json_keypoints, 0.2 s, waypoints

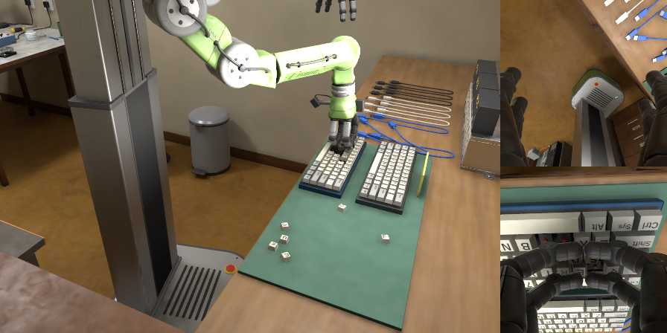R 490 97 836, 14 -3 -99, 25 97 0, 1, tips 18 -8 129, 18 9 130, -18 9 131, -18 -9 130. L 424 476 1116, 0 0 -100, 56 -83 0, 126, tips 18 74 147, 18 -74 147, -18 -74 147, -18 74 147. Base. Camera 429 -938 1378, -17 84 -52, 98 20 0
{"right": {"points": [473.6, 100.7, 955.1, 487.6, 86.9, 836.3, 492.6, 106.9, 836.4], "thumb": [18.4, -7.9, 129.5], "index": [18.4, 8.7, 129.6], "middle": [-18.4, 9.0, 130.6], "ring": [-18.4, -8.7, 130.3]}, "left": {"points": [423.4, 476.0, 1235.6, 465.0, 415.8, 1115.7, 382.5, 536.3, 1115.5], "thumb": [18.4, 74.0, 146.6], "index": [18.4, -74.1, 146.5], "middle": [-18.4, -74.1, 146.5], "ring": [-18.4, 74.1, 146.5]}, "base": [0.0, 0.0, 0.000]}

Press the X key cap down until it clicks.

{"right": {"points": [472.9, 100.7, 964.9, 486.9, 85.1, 846.2, 492.8, 108.2, 846.2], "thumb": [18.4, -9.9, 131.5], "index": [18.4, 10.3, 131.7], "middle": [-18.4, 9.1, 131.1], "ring": [-18.4, -9.0, 130.5]}, "left": {"points": [424.5, 476.4, 1235.3, 466.1, 416.2, 1115.4, 383.5, 536.7, 1115.2]}, "base": [-0.1, 0.1, 0.000]}
